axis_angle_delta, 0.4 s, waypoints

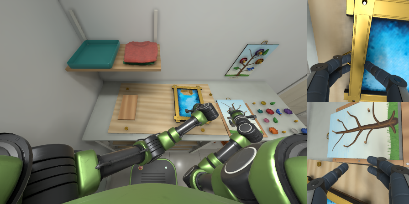R 422 -537 899, 42 -39 -82, -91 -12 -40, 39, tips 0 -28 146, 12 28 147, -12 27 147. L 437 -290 848, 0 0 -100, 100 -6 0, 24, tips 0 20 144, 12 -20 146, -12 -21 146. Base. Head 0 55. Camera 104 -3 1538, 57 0 -82, 0 -100 0

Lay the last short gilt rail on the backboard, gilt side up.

right position: 0.0 0.0 0.0; gripper: 3.9; thumb: 0.0 0.0 0.0; index: 0.0 0.0 0.0; middle: 0.0 0.0 0.0
left position: 0.0 0.0 -0.4; gripper: 0.9; thumb: 0.0 -2.1 -0.9; index: 0.0 1.9 -0.7; middle: 0.0 1.8 -0.6
base: 0.0 0.0 0.0
head: 0.0 -0.1
